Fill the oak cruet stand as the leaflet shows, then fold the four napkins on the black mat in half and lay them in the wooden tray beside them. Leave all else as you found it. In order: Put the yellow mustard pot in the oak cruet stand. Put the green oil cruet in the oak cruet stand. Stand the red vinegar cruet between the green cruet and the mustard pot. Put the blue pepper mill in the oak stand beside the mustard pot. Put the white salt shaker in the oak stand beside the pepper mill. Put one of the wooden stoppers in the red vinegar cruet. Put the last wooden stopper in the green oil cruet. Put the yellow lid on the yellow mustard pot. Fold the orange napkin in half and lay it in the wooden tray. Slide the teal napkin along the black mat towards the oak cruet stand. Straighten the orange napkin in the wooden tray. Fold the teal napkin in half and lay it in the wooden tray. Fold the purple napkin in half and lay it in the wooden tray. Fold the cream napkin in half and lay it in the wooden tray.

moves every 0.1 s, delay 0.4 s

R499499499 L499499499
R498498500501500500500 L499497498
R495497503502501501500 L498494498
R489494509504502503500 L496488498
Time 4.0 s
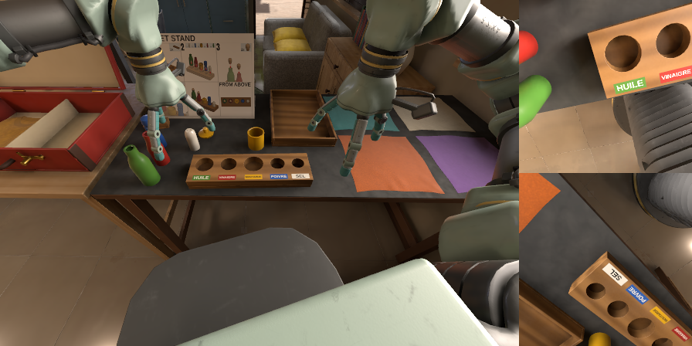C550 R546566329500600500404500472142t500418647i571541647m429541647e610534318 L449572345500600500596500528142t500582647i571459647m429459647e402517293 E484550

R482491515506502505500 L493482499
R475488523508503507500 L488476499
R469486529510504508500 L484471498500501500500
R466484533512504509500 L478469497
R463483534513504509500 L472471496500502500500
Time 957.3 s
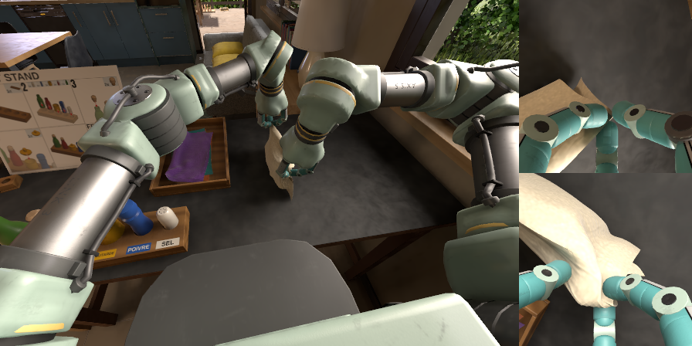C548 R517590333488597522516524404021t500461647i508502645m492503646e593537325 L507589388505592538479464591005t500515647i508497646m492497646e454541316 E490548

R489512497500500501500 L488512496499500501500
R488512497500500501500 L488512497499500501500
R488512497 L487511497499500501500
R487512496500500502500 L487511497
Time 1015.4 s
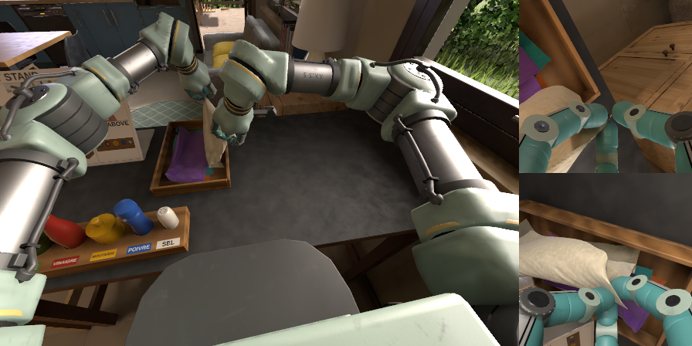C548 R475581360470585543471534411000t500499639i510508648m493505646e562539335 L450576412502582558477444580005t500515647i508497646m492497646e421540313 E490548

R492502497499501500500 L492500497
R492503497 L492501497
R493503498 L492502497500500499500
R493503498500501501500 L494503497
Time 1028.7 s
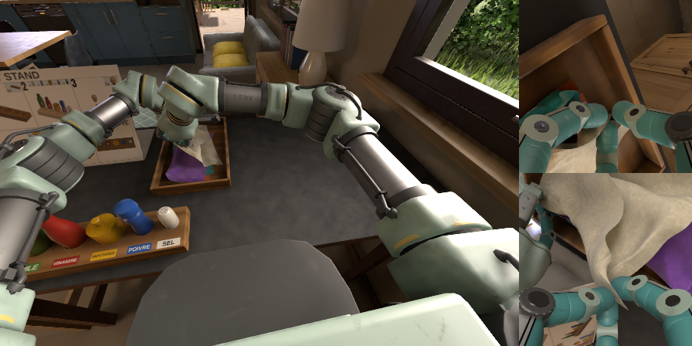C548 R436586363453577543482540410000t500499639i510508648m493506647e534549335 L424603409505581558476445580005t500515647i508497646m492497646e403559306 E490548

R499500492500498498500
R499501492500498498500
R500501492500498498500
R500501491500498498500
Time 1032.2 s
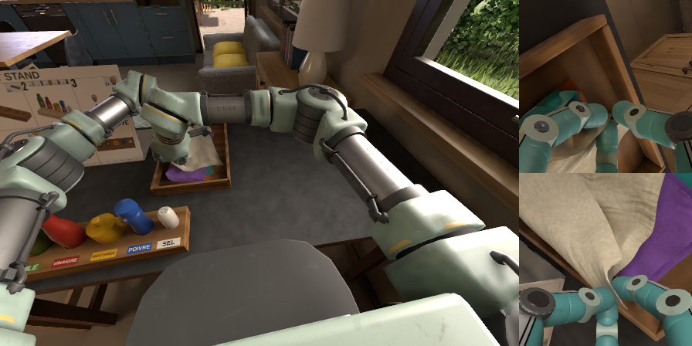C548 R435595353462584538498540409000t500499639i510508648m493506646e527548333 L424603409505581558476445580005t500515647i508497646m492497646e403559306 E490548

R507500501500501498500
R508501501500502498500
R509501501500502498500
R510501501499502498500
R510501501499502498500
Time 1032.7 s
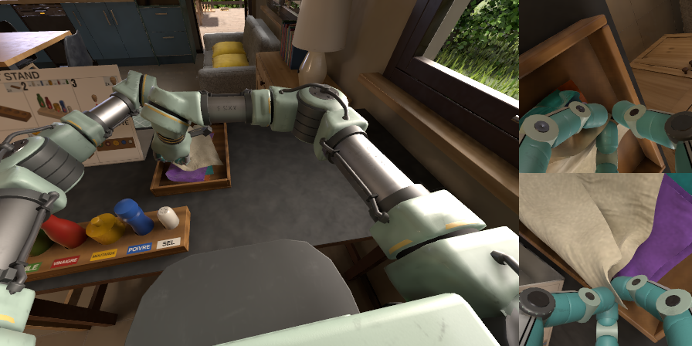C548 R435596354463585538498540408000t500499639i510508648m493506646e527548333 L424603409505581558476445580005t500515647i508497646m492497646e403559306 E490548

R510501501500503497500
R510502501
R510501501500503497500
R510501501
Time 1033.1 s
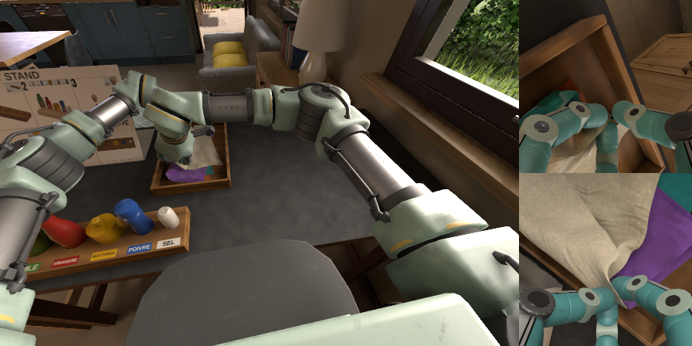C548 R438596354466586539497540408000t500499639i510508648m493506646e529547333 L424603409505581558476445580005t500515647i508497646m492497646e403559306 E490548

R510501501499502498500
R510501501500502498500
R510501502500503497500
R509502502500503497500
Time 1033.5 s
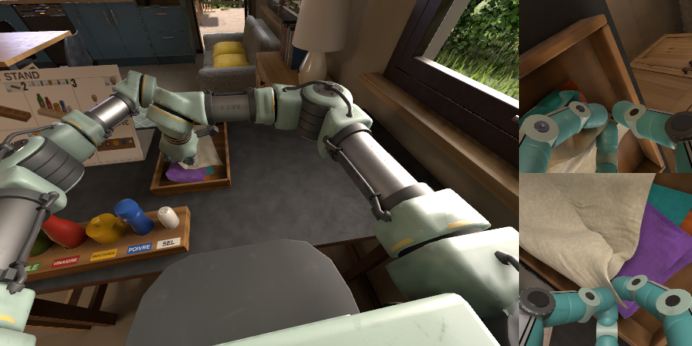C548 R441597355470587539495540408000t500499639i510508648m493506646e529546334 L424603409505581558476445580005t500515647i508497646m492497646e403559306 E490548

R509502502500503497500
R509503501500503498500
R509502501500503498500
R509502501500503498500
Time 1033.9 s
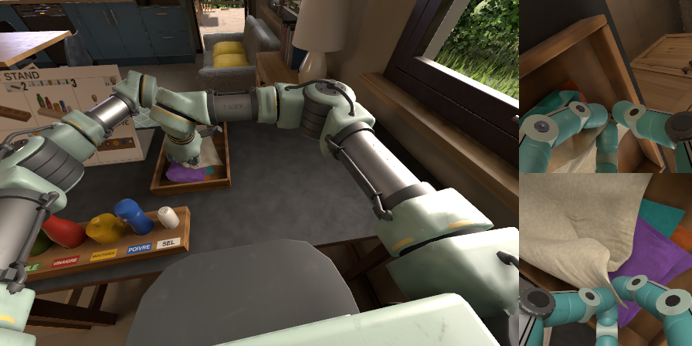C548 R444598356473588540494540408000t500499639i510508648m493506646e530546334 L424603409505581558476445580005t500515647i508497646m492497646e403559306 E490548

R509502501500503497500
R509503501500503497500
R509503502500503497500
R509503502500503498500
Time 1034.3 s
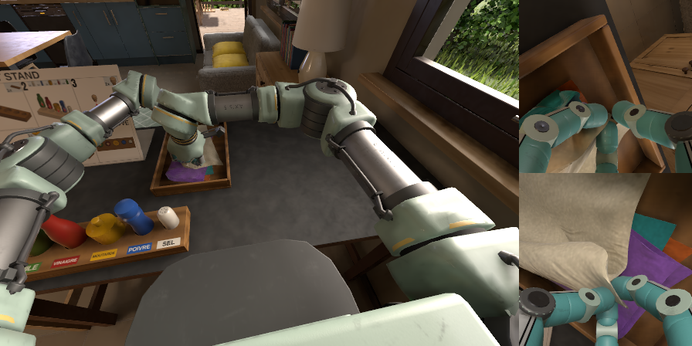C548 R447599357477588541492540409000t500499639i510508648m493506646e531545334 L424603409505581558476445580005t500515647i508497646m492497646e403559306 E490548

R509503502500503498500
R509503501500503498500
R509503501500503498500
R508503501500503498500
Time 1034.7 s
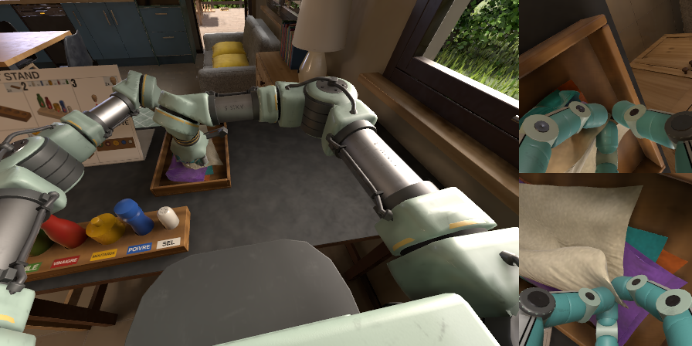C548 R449601357481589541490540409000t500499639i510508648m493506646e531545334 L424603409505581558476445580005t500515647i508497646m492497646e403559306 E490548

R508503501500503498500
R508503501501503497500
R508502501501504497500
R508502501
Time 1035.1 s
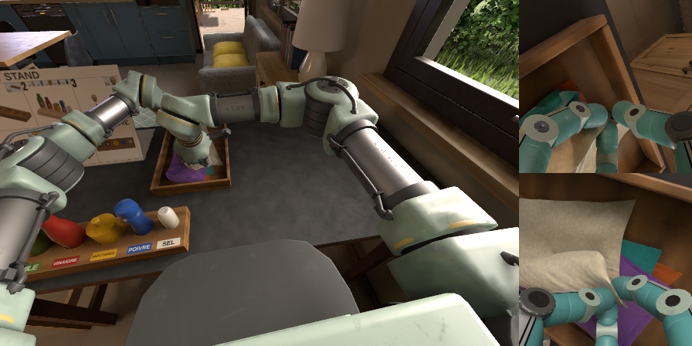C548 R452602358485590542488540409000t500499639i510508648m493506646e531545334 L424603409505581558476445580005t500515647i508497646m492497646e403559306 E490548

R508502501500503498500
R508502502500503498500
R507502501500503498500
R507502501501503498500
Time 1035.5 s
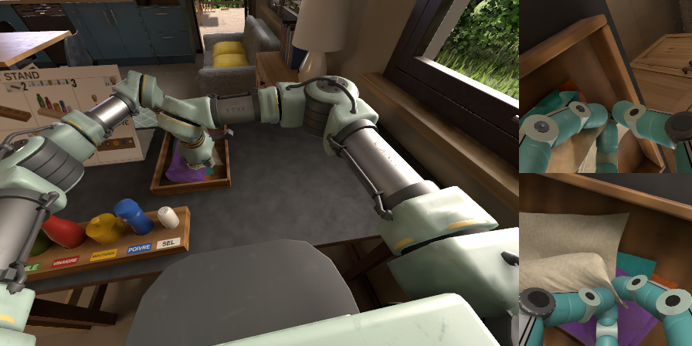C548 R454603359489590543486541410000t500499639i510508648m493506646e531544334 L424603409505581558476445580005t500515647i508497646m492497646e403559306 E490548

R507502501501503498500
R507502501501503499500
R507501501500503499500
R507501501500503499500
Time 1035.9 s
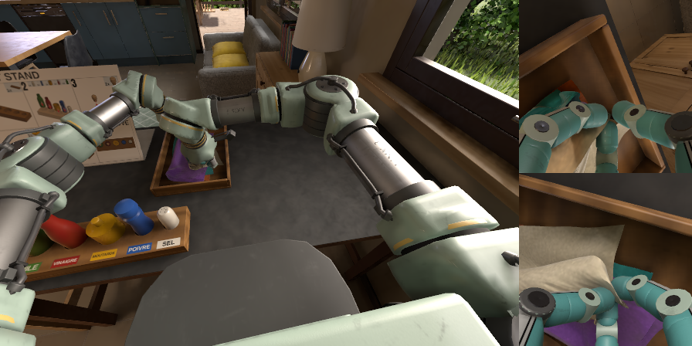C548 R456605360492590543484542410000t500499639i510508648m493505646e531544334 L424603409505581558476445580005t500515647i508497646m492497646e403559306 E490548

R506501500
R504500500500502499500
R503500500
hold
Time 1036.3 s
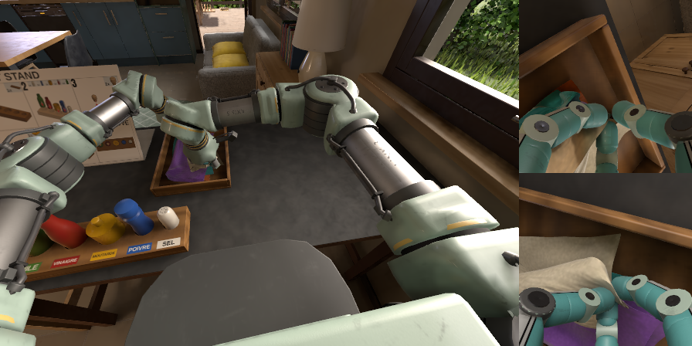C548 R458606360495590544482542411000t500500639i510508648m493505646e531544334 L424603409505581558476445580005t500515647i508497646m492497646e403559306 E490548

R502499499
hold
hold
hold
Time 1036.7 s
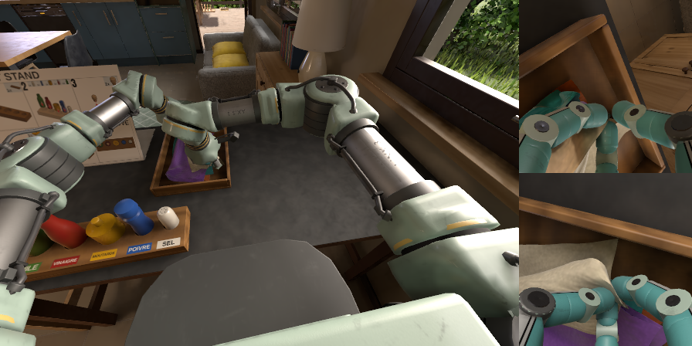C548 R460606361497590544480543412000t500500639i510508648m493505646e531544334 L424603409505581558476445580005t500515647i508497646m492497646e403559306 E490548

L502497499
R502498499 L503495499
R502498499501501501500 L505494499
R503497499 L507493499
R503497499501501502500 L508491499
R503497499500501502500 L509490500
R503497499500501502500 L509490500
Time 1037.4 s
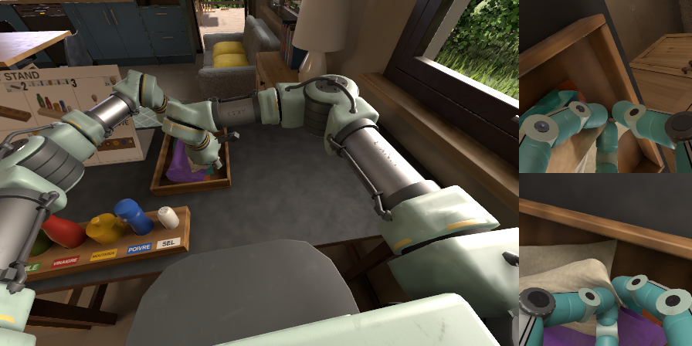C548 R460606361497590544480543412000t500500639i510508648m493505646e532544334 L425603409505581558476445580005t500515647i508497646m492497646e403558306 E490548

R503497499500501502500 L509490500501500500500
R503497499500501502500 L509490500
R503497499500501502500 L509490500
R503497499500501502500 L510490500
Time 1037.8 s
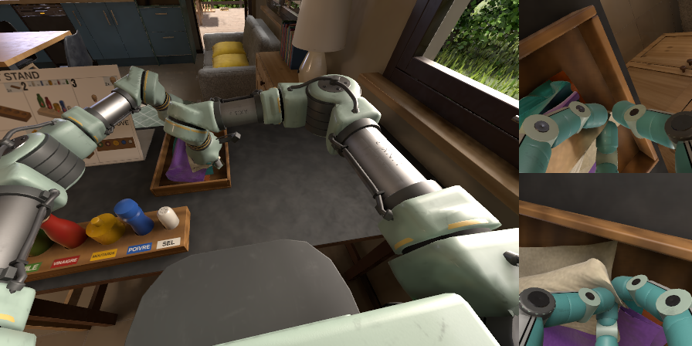C548 R460606361496589545478543412000t500500639i510508648m493505646e533544334 L427600409505581558476445580005t500515647i508497646m492497646e405557307 E490548

R503497499 L510490500
R503497499500501502500 L510489500
R503497499 L509489499
R503497499500501502500 L509490499
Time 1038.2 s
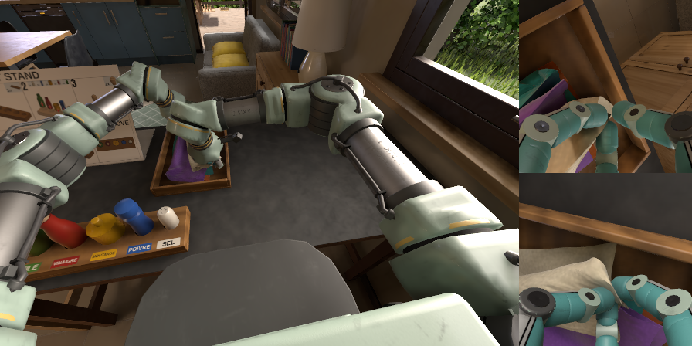C548 R461605361495589545476542412000t500500639i510508648m493505646e534544335 L430598410505581559476444579005t500515647i508497646m492497646e406556308 E490548

R504497499500501502500 L509490499
R504497499501501502500 L509490500501500500500
R504497499501501502500 L509490500
R503497499500501502500 L510490500
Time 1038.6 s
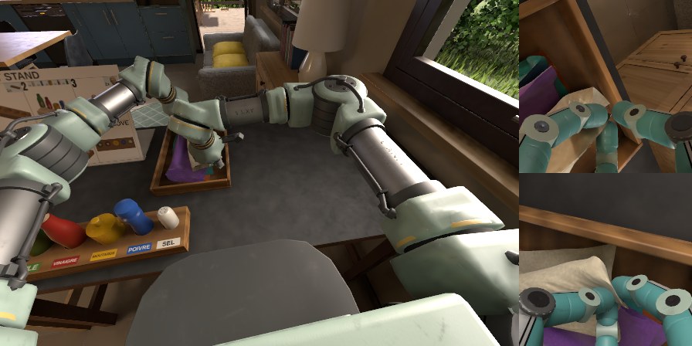C548 R462605361493589544475542413000t500500639i510508648m493505646e535545335 L432595410505581559476444579005t500515647i508497646m492497646e407554308 E490548

R503497499500501502500 L510490500
R503497499500501502500 L510490500
R503497499500501502500 L510491500
R503497499500501502500 L510491500
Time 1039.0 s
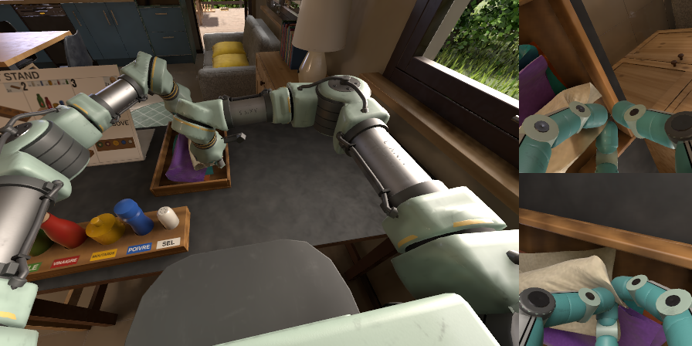C548 R462604361492589545473542413000t500500639i510508648m493505646e537545335 L435592411505580559475443579005t500515647i508497646m492497646e408552309 E490548

R503497499500501503500 L509491500
R503497499500501503500 L509491500
L510491500
R503497499500501502500 L510490500
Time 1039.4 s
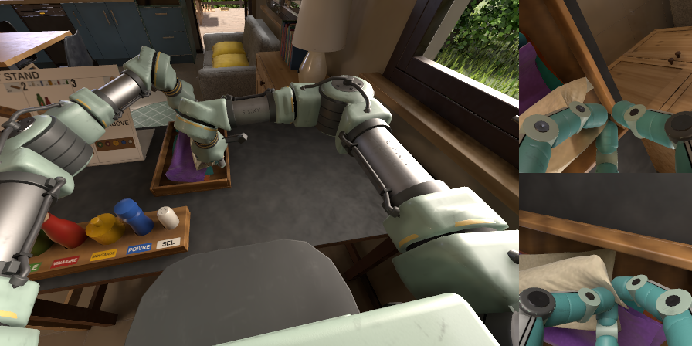C548 R463604361491589545471541413000t500499639i510508648m493505646e539545335 L438590411505580559475443579005t500515647i508497646m492497646e411551310 E490548

R503497499500502502500 L510490500
R503497499500502502500 L509491500
R503497499500501502500 L509491500
R503497499500501502500 L509491500
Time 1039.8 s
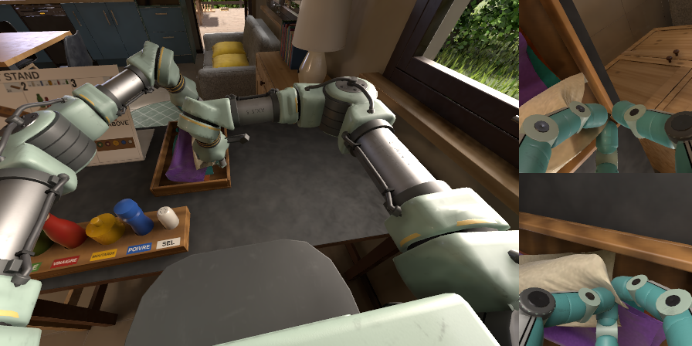C548 R464603361489589545469540414000t500499639i510508648m493505646e540546336 L441587412505580559476443579005t500515647i508497646m492497646e413549311 E490548

R503497499500501502500 L508492500
R502498499500501502500 L507493499
R501498499 L505494499
R501498499
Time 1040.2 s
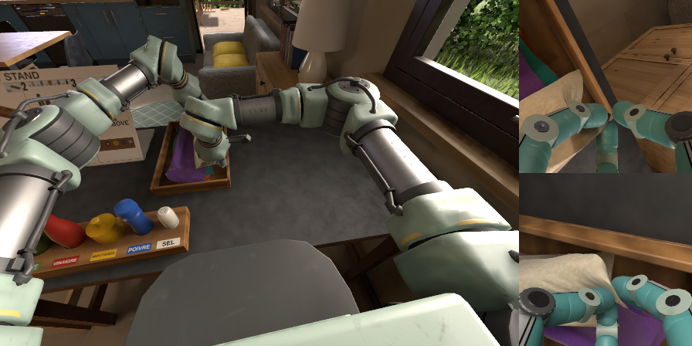C548 R464603361487588545467539414000t500499639i510508648m493505646e542546336 L443585412505580559475443579005t500515647i508497646m492497646e415547312 E490548

L502497499
hold
hold
hold
